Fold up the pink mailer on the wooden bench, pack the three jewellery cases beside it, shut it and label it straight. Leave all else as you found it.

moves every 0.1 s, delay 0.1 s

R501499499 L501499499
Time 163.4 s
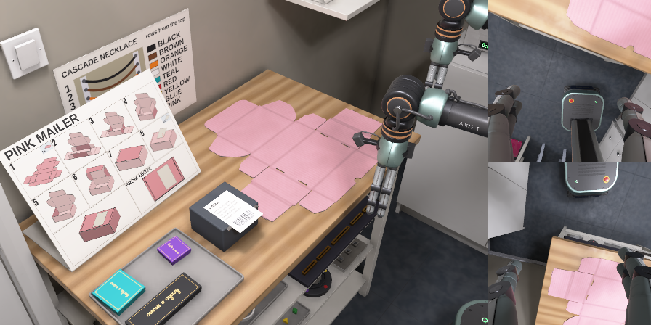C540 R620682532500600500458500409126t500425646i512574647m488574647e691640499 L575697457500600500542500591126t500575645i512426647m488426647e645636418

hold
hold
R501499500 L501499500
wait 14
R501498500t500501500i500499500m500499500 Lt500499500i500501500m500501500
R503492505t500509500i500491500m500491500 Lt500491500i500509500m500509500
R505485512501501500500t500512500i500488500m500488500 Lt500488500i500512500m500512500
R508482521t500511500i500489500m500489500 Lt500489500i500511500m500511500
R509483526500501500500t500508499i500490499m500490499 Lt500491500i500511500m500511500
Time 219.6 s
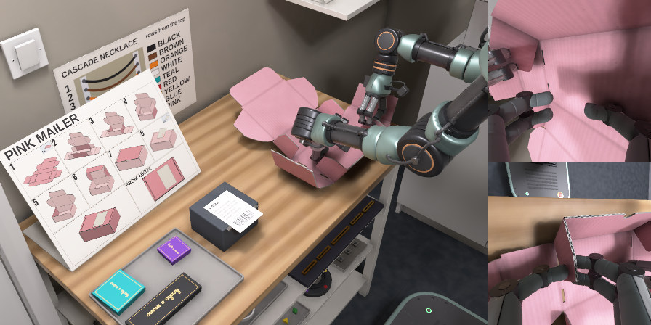C540 R585717539483590460434460437001t500490627i512508630m488507632e656655511 L559722529539570560444570455036t500526627i512473631m488472631e585653439

R487512510496500496500 Lt500514505
R489511508496500497500t500508498i500490495
R492507505498500498500
R495504503
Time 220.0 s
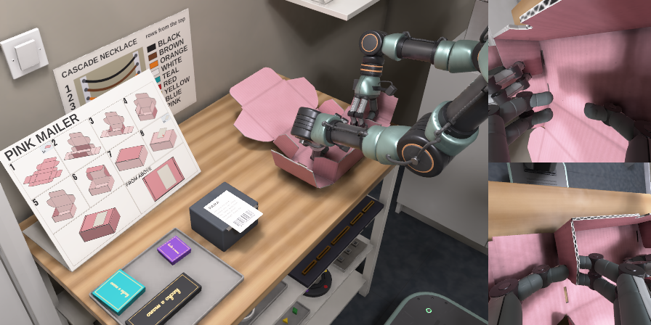C540 R582721542489588455432460439000t500490627i512508631m488508632e647649520 L559722529539570560444570455036t500526627i512473631m488472631e585653439

hold
Rt500507498i500490494m500489491
Rt500505498i500492496m500491493
R497501501t500502500i500497499m500497498 Lt500515504
R497499502t500499500i500501500m500501500
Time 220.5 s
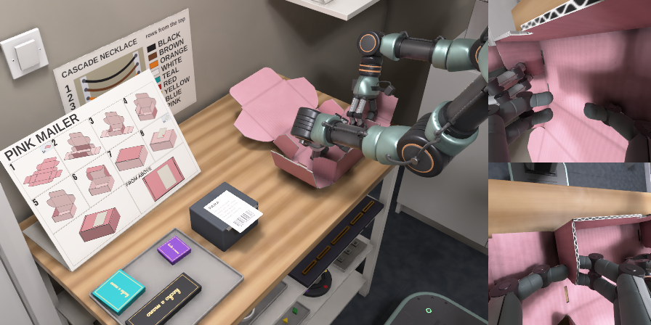C540 R581721542490589455432461439001t500490627i512508631m488507632e646648521 L559722529539570560444570455036t500525627i512473631m488472631e585653439

R498491507t500498500i500502500m500502500
R500481513500501501500t500497500i500504500m500504500
R503471516500502501500t500495501i500504500m500505500
R503465516500505502500t500488502i500513500m500514499
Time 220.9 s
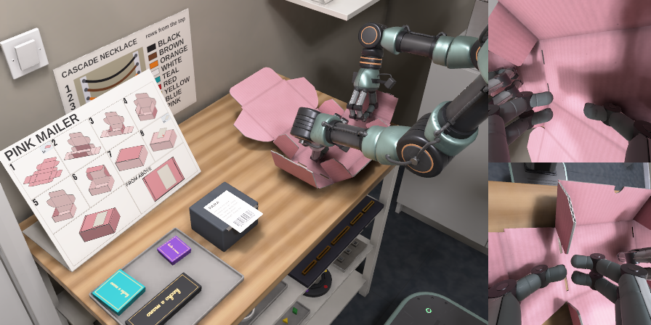C540 R582712547488589456431460440007t500487628i512511631m488511632e648649522 L559722529539570560445570455036t500525627i512473631m488472631e585653439

R503466512500510504500
R502470507500514506500t500492502
R501474504500516507500t500497501
R500478502500516507500t500499500
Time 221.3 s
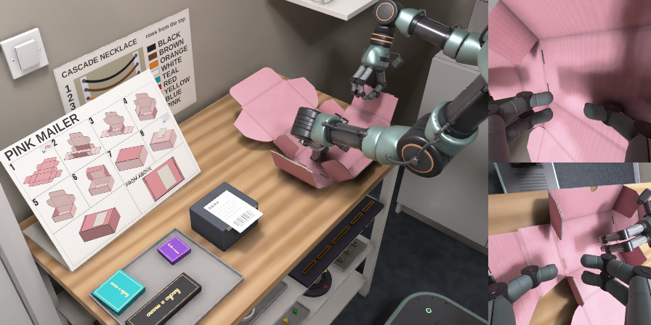C540 R583699551472587460424455453029t500476630i512522631m488523631e657653521 L559722529539570560444570455036t500525627i512473631m488472631e585653439

R501481502500517507500
R500486501500516507500
R499492501500512506500
R499496501500508504500
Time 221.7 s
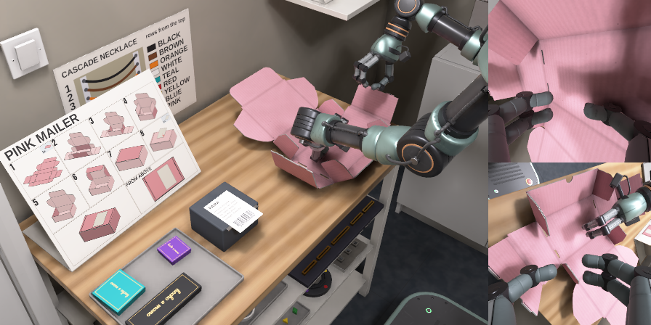C540 R583692551457584468421448469030t500476629i512523631m488523631e665655518 L559722529539570560444570455036t500525627i512473631m488472631e585653439

hold
hold
hold
Rt500496502i500504502m500503502
Rt500479510i500522510m500521510
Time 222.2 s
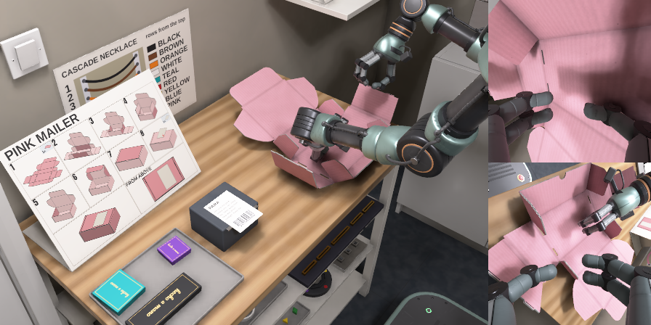C540 R583692551453583470421446473030t500476629i512523631m488523631e668656516 L559722529539570560444570455036t500525627i512473631m488472631e585653439

Rt500451510i500551511m500551511
Rt500434498i500569498m500569498
R499501500500501500500t500443488i500559487m500559487
Rm500535485
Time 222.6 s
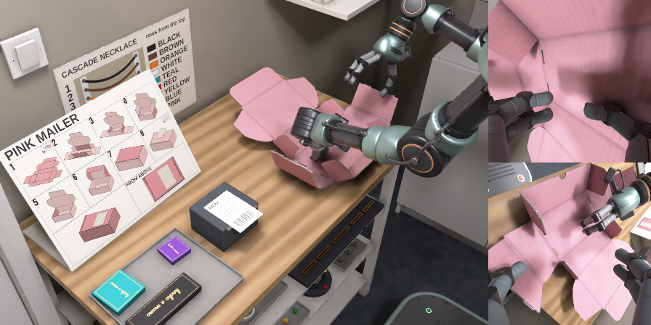C540 R583692551453583471421446473126t500422639i512579641m488579641e668656516 L559722529539570560444570455036t500525627i512473631m488472631e585653439

Rt500485490i500514491
R498500501
hold
R496501501498501499500t500504504i500494504m500494504
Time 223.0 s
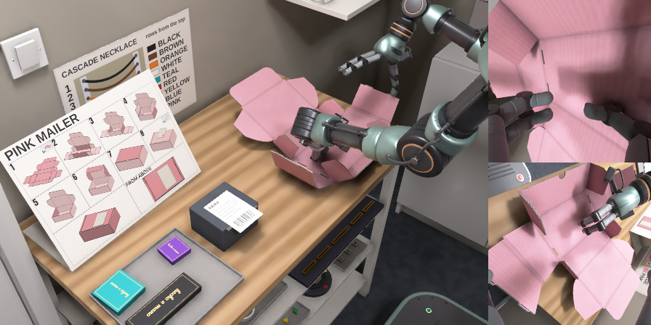C540 R583692551453583471420446473126t500399626i512601629m488603629e668657516 L559722529539570560444570455036t500525627i512473631m488472631e585653439

R493501502496503497500i500494504
R490501503493506495500t500505504m500495503
R487501503490509494500t500505504i500495502m500495502
R486501504488511493500t500501501i500500499m500501499
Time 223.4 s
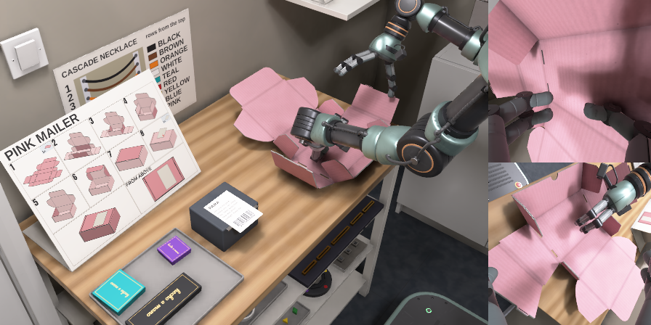C540 R580692552455583467416448483126t500403630i512596633m488597633e665656518 L559722529539570560444570455036t500525627i512473631m488472631e585653439

R487501504488511492500t500505504i500498502m500498502
R488501504488511492500t500502501i500499500m500498501
R489502503488510493500t500504503i500495503m500494503
R489502502488511493500t500508505i500491505m500492505
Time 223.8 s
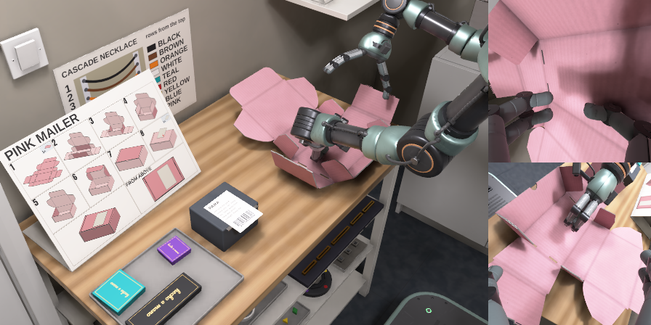C540 R575692553458581459410457507126t500407633i512593634m488594634e658652523 L559722529539570560444570455036t500525627i512473631m488472631e585653439

R490502503488511492500t500498499i500501500m500501500
R491502502488511492500t500498499m500502499
R492502502488511493500
R492503502488511493500
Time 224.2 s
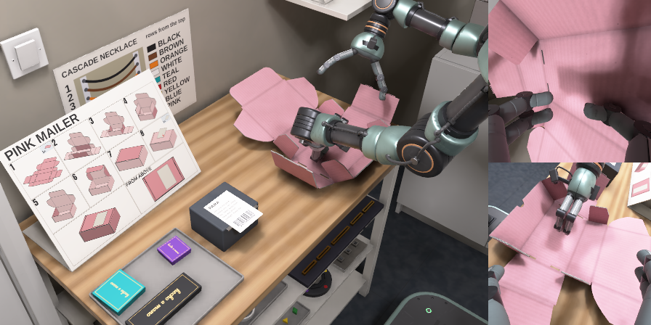C540 R572693553460578451409471529126t500407634i512592635m488592635e653649527 L559722529539570560445570455036t500525627i512473631m488472631e585653439

R493503502488511492500
R494504501488511492500
R495504501488511493500
R495504500488511493500
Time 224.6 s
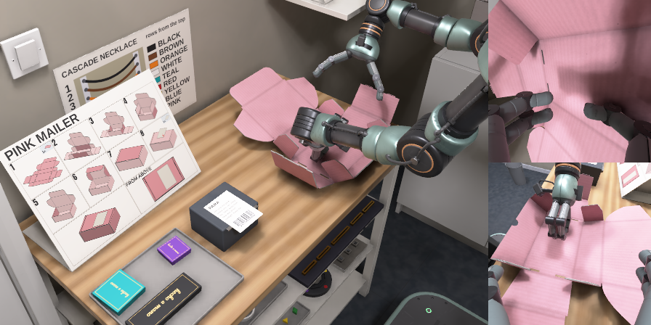C540 R569694553460572444413488547126t500407634i512593635m488593635e650646531 L559722529539570560445570455036t500525627i512473631m488472631e585653439

R496505500488511493500
R496505500488511493500
R496505500488510493500
R497506500488510492500
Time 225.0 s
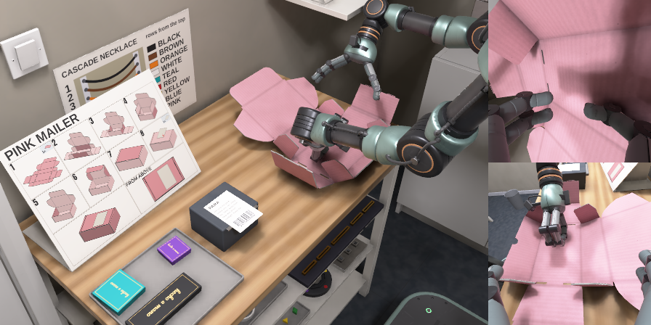C540 R568695553457566438422507562126t500407634i512593635m488593635e648643534 L559722529539570560445570455036t500525627i512473631m488472631e585653439

R498506500488511492500
R499513499490510494500
R500525499493507496500
R500530499
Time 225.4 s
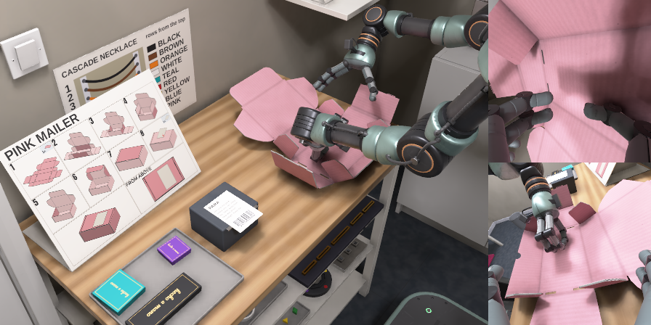C540 R568700553454560434433526570126t500407634i512593635m488593635e647641537 L559722529539570560445570455036t500525627i512473631m488472631e585653439

R500527499499501499500
R501519498
R505511496
R507507494
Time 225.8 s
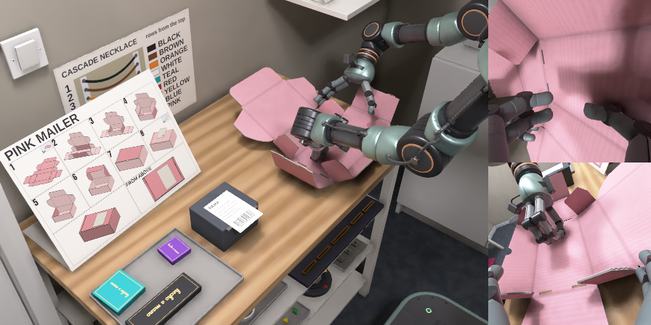C540 R569710551453559434435528570126t500407634i512593635m488593634e643637540 L559722529539570560445570455036t500525627i512473631m488472631e585653439

R508506492
R509501490
R514494486
R517493484i500498501m500498501
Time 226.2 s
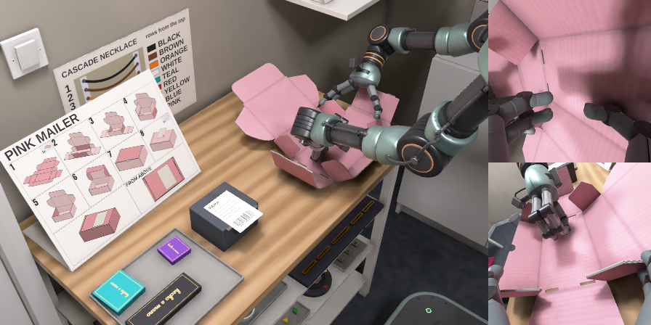C540 R573710547453559435435527571126t500407634i512595633m488594634e652646533 L559722529539570560445570455036t500525627i512473631m488472631e585653439

R516495485
R513499487i500496502m500497502
R511502489499500500500i500496502m500496502
R512505488501500501500i500496502
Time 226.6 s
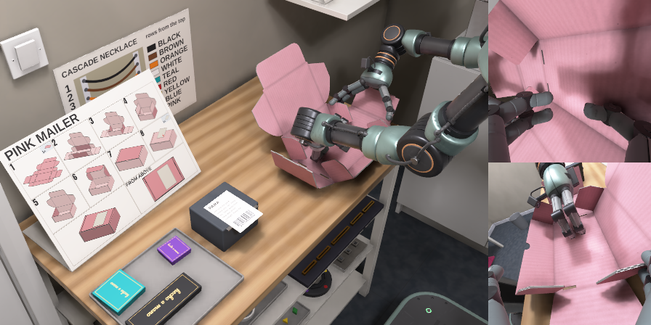C540 R579708542453560435435525571126t500407634i512594634m488594633e659651527 L559722529539570560444570455036t500525627i512473631m488472631e585653439

R513509488502500502500
R512513488504499503500
R510517490506499505500i500498501m500496502
R508519492508500507500
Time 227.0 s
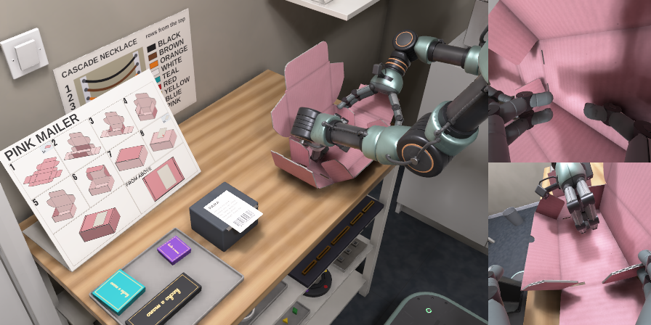C540 R584710538449561440433515572126t500407634i512592635m488593634e667655520 L559722529539570560444570455036t500525627i512473631m488472631e585653439

R505521495508500508500i500499501
R502521497509500509500
R501522499509500509500
R500518500506501507500i500500501
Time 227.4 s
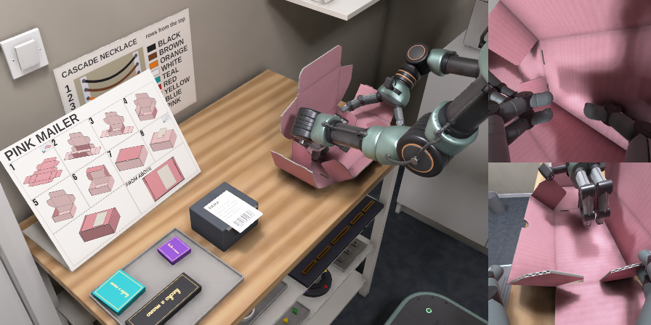C540 R585717537438561450432491573126t500407634i512592635m488592634e674658514 L559722529539570560444570455036t500525627i512473631m488472631e585652439

R500512500i500499500
Ri500499501
hold
Ri500499501
R500506501t500508506i500490507m500491507
R499505502t500512508i500488508m500488509
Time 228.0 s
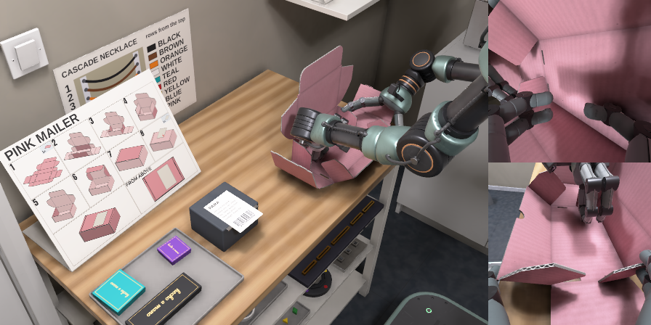C540 R585719537434560454433482572126t500407634i512593634m488592634e677658511 L559722529539570560444570455036t500525627i512473631m488472631e585652439

R499505503t500512509
R498505503t500497498i500487508m500485509
R498505502i500485509m500483509
R498505502i500486508m500483508
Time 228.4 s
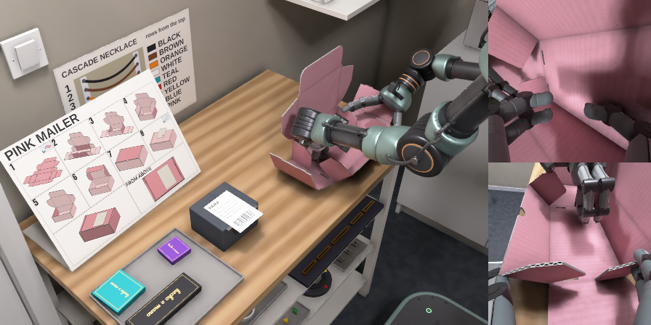C540 R585718538434560455434481572126t500416641i512587639m488587639e677658512 L559722529539570560444570455036t500525627i512473631m488472631e585652439

R499505502496500496500i500485506m500484506
R499505502i500484505m500485505
R499506501495500496500
R499506501i500490503m500491504
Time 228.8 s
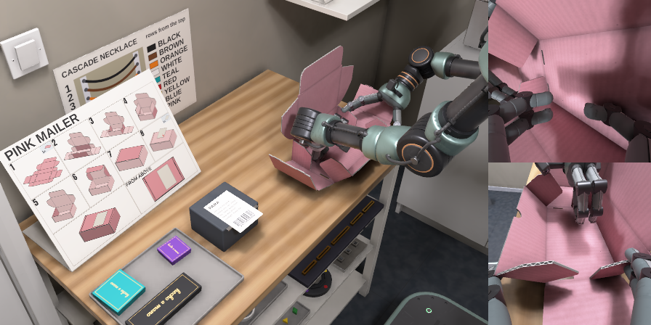C540 R584717540433560455434482573126t500409635i512579643m488580643e676658513 L559722529539570560444570455036t500525627i512473631m488472631e585653439

R500505501496500495500
R499505502i500484503
R499504502496500495500i500484503m500492503
R499503503494500494500i500489502
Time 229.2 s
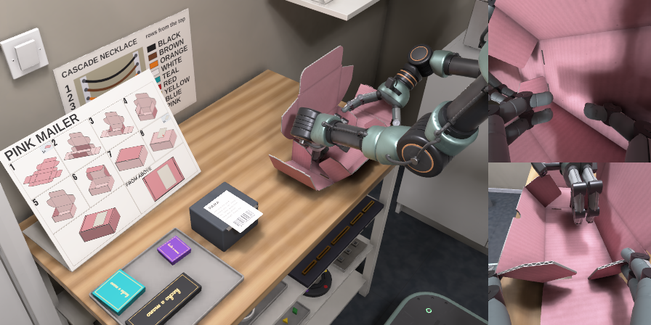C540 R584716540434560455434484574126t500409635i512575644m488577644e676658514 L559722529539570560444570455036t500525627i512473631m488472631e585652439

R499502503494500494500i500490502m500487502
R499503503495501494500i500491502m500484502
R498503503495501494500t500504503i500494502m500494503
R498504502495501495500t500508505i500493502m500493504
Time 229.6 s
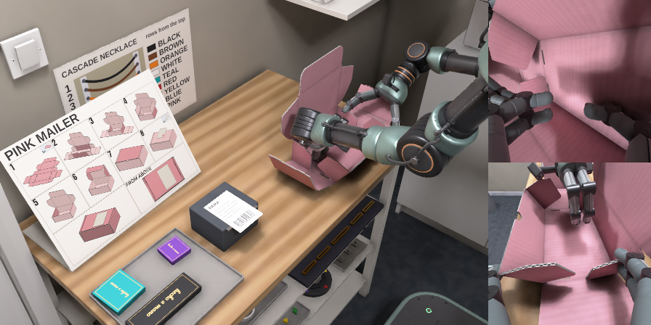C540 R583715542436561453434489575126t500408635i512566646m488572644e674657516 L559722529539570560444570455036t500525627i512473631m488472631e585653439

R498505502495501495500t500512506i500491502m500490504
R497505502t500511506i500490502m500489504
R496506502496501495500t500514507i500486501m500485502
R496506502496501495500t500515507i500485500m500483501
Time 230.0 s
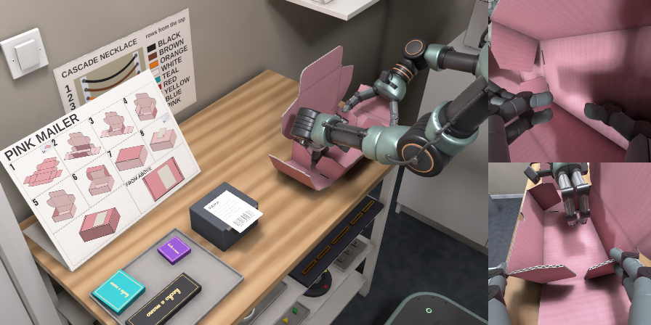C540 R583714543437561452435493575126t500416640i512561647m488569647e673657517 L559722529539570560444570455036t500526627i512473631m488472631e585652439

R496507501t500514507i500486500m500484501 Lt500514505
R497507500t500509505i500490500m500486501 L505516496
Rt500509504i500490500m500485501
R499507498497501497500t500509503i500491499m500485501
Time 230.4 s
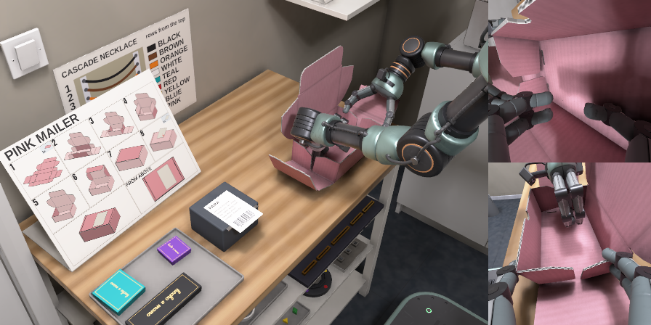C540 R582714544438562452435495576112t500428646i512550647m488563646e671656518 L559722529539570560444570455036t500525627i512473631m488472631e585652439

Rt500509503i500492500m500484502
R500507498497500497500t500509502i500492500m500483501
Rt500509501i500492500m500483501
Rt500506500
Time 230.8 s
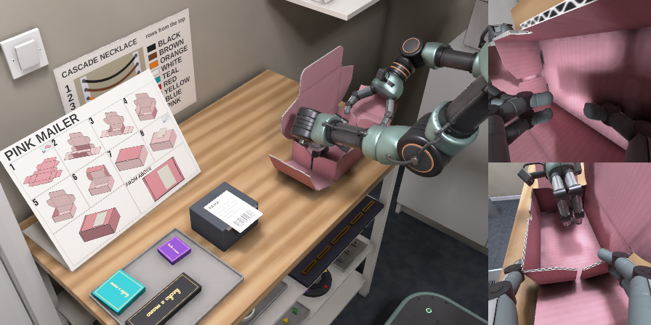C540 R581714544438562452436496577101t500434648i512544647m488560646e671656519 L559722529539570560444570455035t500525627i512473631m488472631e585653439

Rt500503500i500496500m500485502 L505512496
Rt500501499i500499500m500487501 L505502495
Rt500500499m500488501 L505489495
Rt500499499i500501500m500490501 L504471495
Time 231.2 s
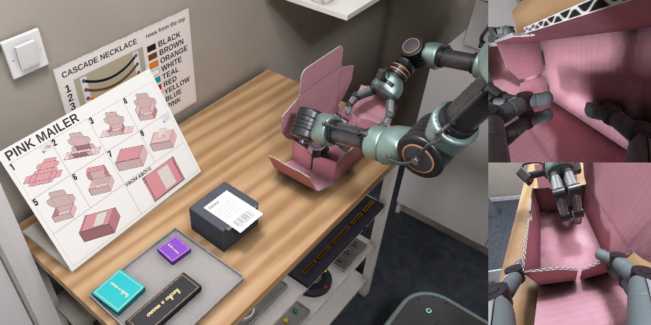C540 R581714544438561452436496577100t500434647i512542647m488559645e671657518 L559721529539570560445570455039t500528629i512473631m488472631e586653439

Ri500503500 L500455497t500502500
L498451493500500498500t500493499
Rt500500501m500492501 L495453487498500499500t500491498
Rm500491502 L490459478497500499500
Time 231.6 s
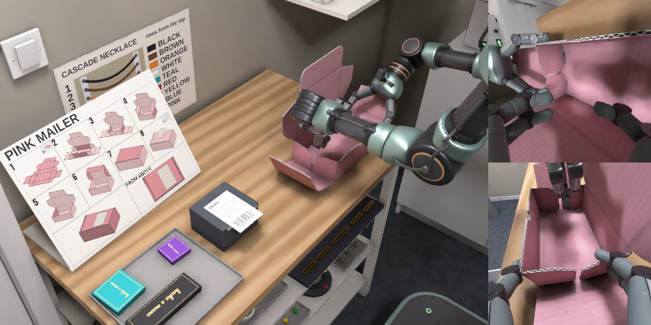C540 R581714544438562452436496577102t500431645i512542646m488559645e672657518 L559702525542569560447572455045t500535631i512473631m488472631e591655434

L484466471496500499500t500496499
Rt500501500i500503500 L478474466496500500500
L473480464497500500500
L469485465498500500500
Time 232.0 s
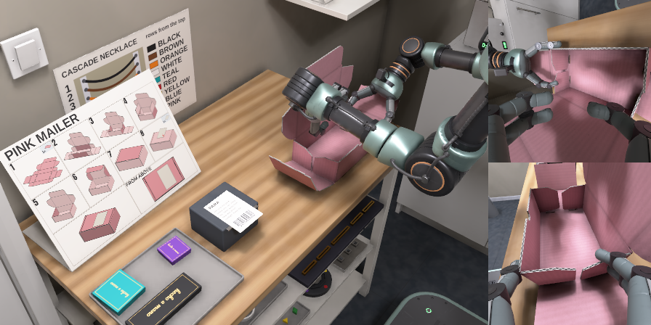C540 R581714544438562452436496577104t500429646i512542646m488559645e672656518 L553689514541572556447569451040t500530630i512473631m488472631e587656428

L466488466498500500500
Rm500491502 L465492466
L464497465499500499500
L465504465
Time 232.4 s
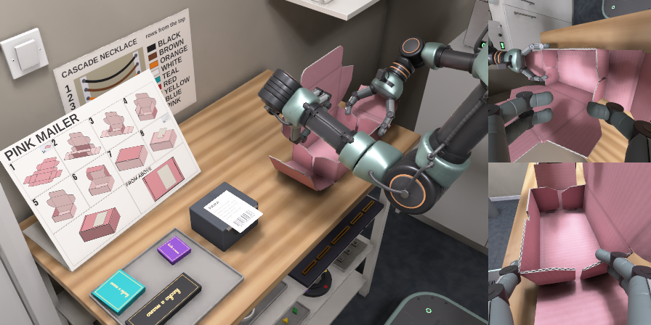C540 R581714544438562452436496577105t500429645i512542646m488559645e672657518 L539684499541573554447568449040t500529630i512473631m488472631e573655415

L466510466501501498500
L469518468502501498500
L475526475503500498500
L487538486
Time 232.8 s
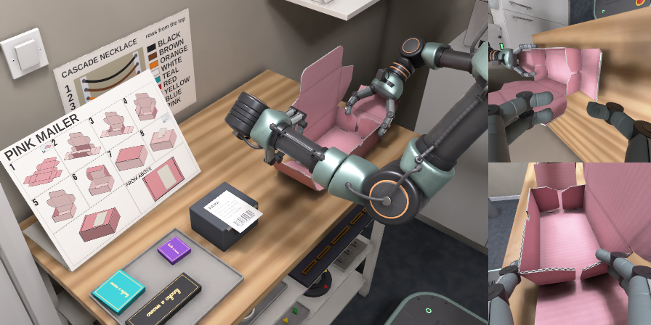C540 R581714544438562452436496577105t500429645i512543646m488559645e672657518 L524688484543571555448570450040t500529630i512473631m488472631e561649404

L496543496
L501535501
L501521501
L501510500
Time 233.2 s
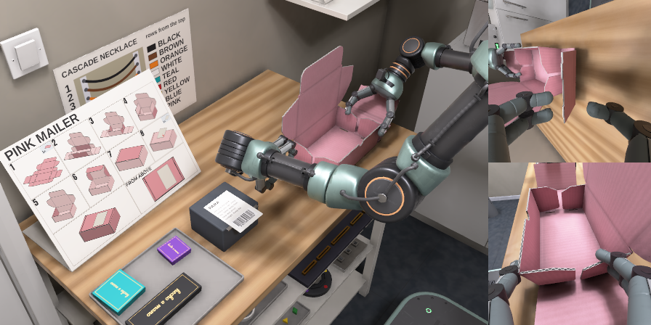C540 R581714544438562452436496577105t500429645i512543646m488559645e672657518 L520704481544570556449571452040t500529630i512473631m488472631e560649406

hold
hold
hold
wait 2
L500501501
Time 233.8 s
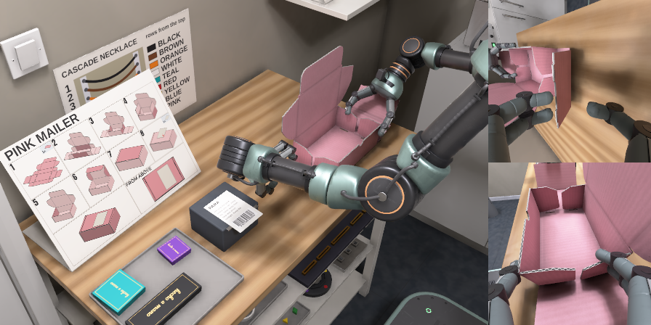C540 R581714544438562452436495577105t500429645i512543646m488559645e672657518 L521707481544570556449571451040t500529630i512473631m488472631e561649407

L499501501
hold
hold
L501506501
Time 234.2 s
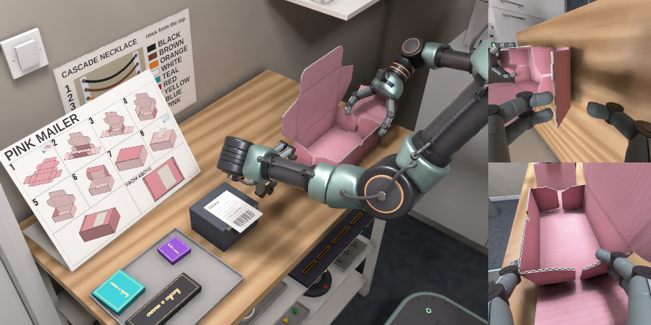C540 R581714544438562452436495577105t500429645i512543646m488559645e672657518 L520707481544570556449571451040t500529630i512473631m488472631e560649407

L501515501
L503523504
L506527508499499500500
L512522515
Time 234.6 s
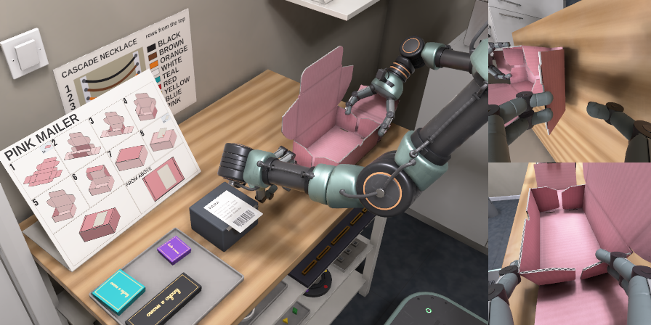C540 R581714544438562452436495577105t500429645i512543646m488559645e672657518 L521713482544570556449571451040t500529630i512473631m488472631e560649410

L517513521
L521507525
L523502525
L523496526
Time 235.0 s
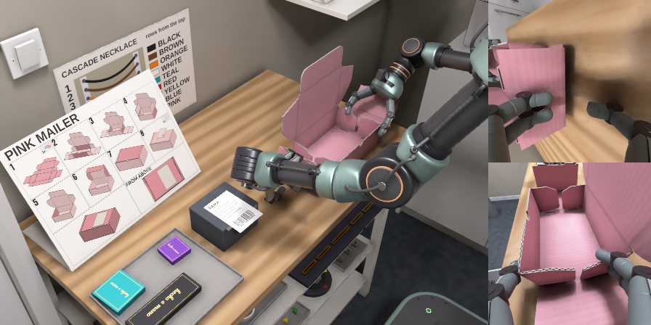C540 R581714544438562452436495577105t500429645i512543646m488559645e672657518 L527720490544570556450571450040t500529630i512472631m488472631e564651417

L522492525i500499500
L523490525m500498501
L523488525i500496504m500498501
L521486525499499501500i500496503
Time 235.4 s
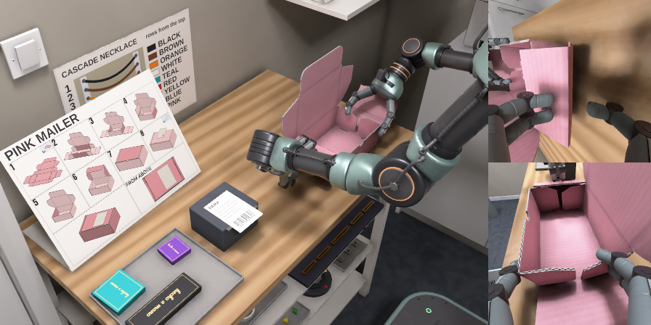C540 R581714544438562452437495577106t500429645i512543646m488560645e672656518 L537716500544570556450571450038t500529630i512474628m488473630e571653421

L520488523498499502500i500497503
L516493518496500505500
L511500512493500509500
L506505506492499511500t500498500i500497501
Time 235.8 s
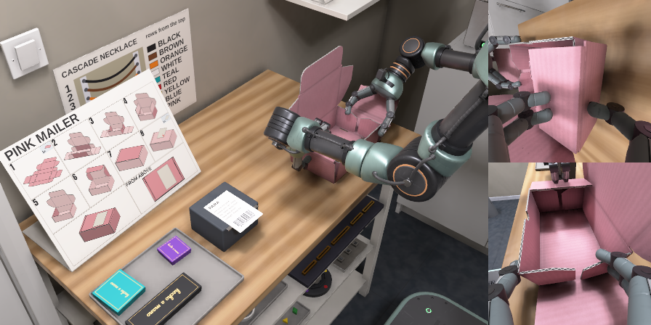C540 R581714544437562452436495577105t500429645i512543646m488559645e672657518 L545712509540574554447567448042t500530630i512469632m488472631e580655426

L503509503492498513500t500496499i500500499m500502499
L503511502494498514500t500495499i500501499m500503499
L503512501497498514500t500496499i500503499
L503513501501499514500
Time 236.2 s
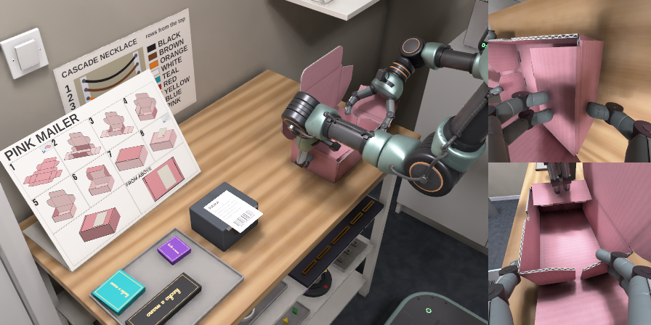C540 R581714544438562452436495577105t500429645i512543646m488560645e672656518 L546715511524586546438549440040t500528629i512468632m488473630e589656430

L503513501505499513500
L503511500506500509500
L503508500505500506500t500498501
hold
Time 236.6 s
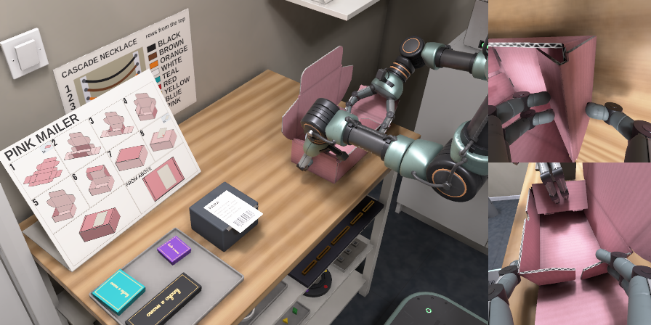C540 R581714544438562452436495577106t500429645i512543646m488560645e672656518 L546719510507586550430540441038t500527628i512469631m488475630e598658427

L501503501t500499501i500501500
L501503501i500500501m500499500
Lt500500501
Lt500499500i500501500
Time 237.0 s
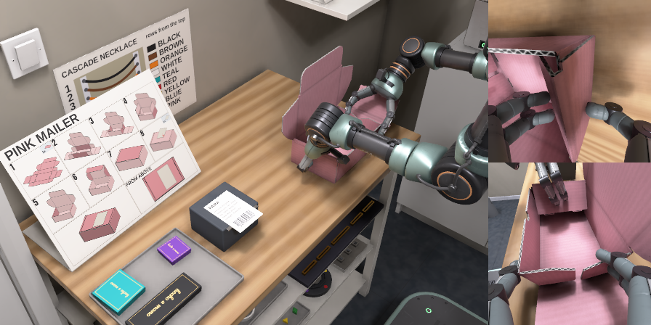C540 R581714544438562452436495577106t500429645i512543646m488560645e672656518 L546720510504585552429539441039t500528629i512469632m488474630e600658426

L500505500502500501500t500498500i500502499m500501500
L499507500503500503500
L498508499i500502499
L497508499t500497500i500503498m500501500
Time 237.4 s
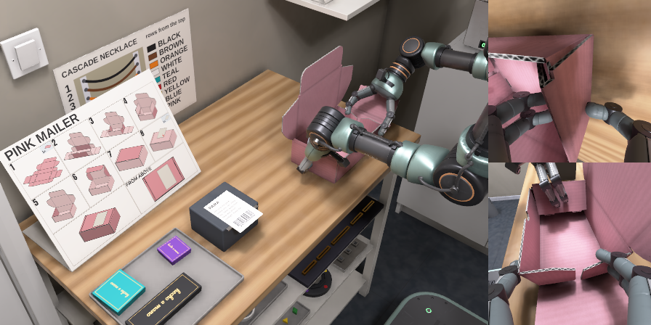C540 R581714544438562452436495577106t500429645i512543646m488560645e672656518 L545722511502584554428539442038t500527629i512470631m488475630e600658425

L496508499t500497500m500502500
L497507498500501500500t500497500i500503499
L496505498501501499500t500496499m500503500
L496504498i500503500
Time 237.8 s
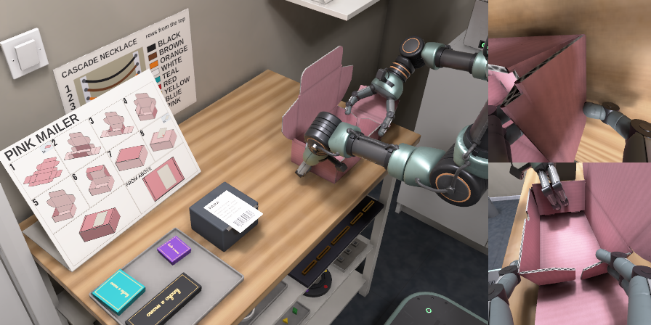C540 R581714544438562452436495577106t500429645i512543646m488560645e672656518 L544724510503584554428540443033t500524629i512472630m488476630e598658425

L496503498501500500500t500496498m500504499
L497502499501500501500t500497499i500504500
Lt500497499i500505499m500505499
Lt500497499m500506499
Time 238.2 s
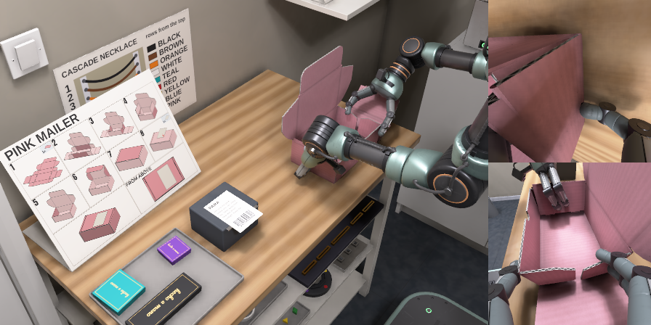C540 R581714544438562452436496577106t500429645i512543646m488560645e672656518 L544725510503583556428540444029t500520627i512472630m488476630e597658424

R499500500500500500500 L499500500t500496499i500505499
Lt500496499i500506499m500507498
Lt500495499m500507498
Lt500494498i500506498m500508498
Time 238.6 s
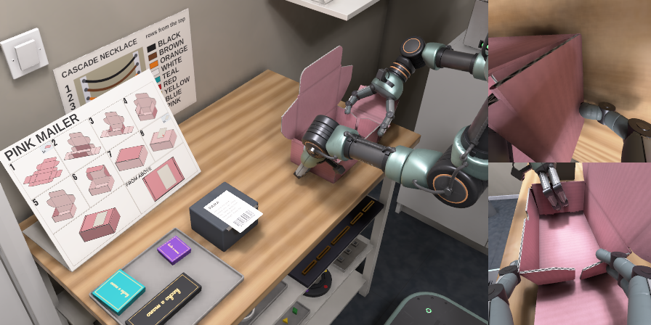C540 R581714544437562453437494577105t500429645i512543646m488558646e672657518 L543725510503583555428540443027t500520627i512474630m488478630e597658424

Lt500493498i500506498
Lt500493497i500507498m500508497
L500502498501500499500t500492497i500507498m500509497
L499503498502500499500
